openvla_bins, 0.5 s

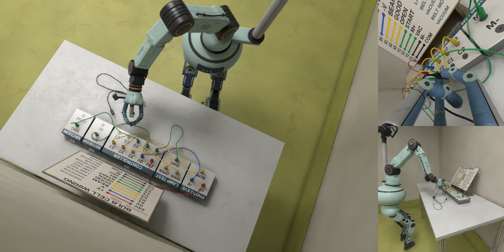R -270 -14 1455, -16 97 19, -4 -20 98, 17, tips 0 27 99, 10 2 142, -12 2 142. Base. Camera 1531, 11 -30 -95

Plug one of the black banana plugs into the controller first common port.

110 153 142 132 130 129 4 128 128 128 128 128 128 128 128 128 128 128 128
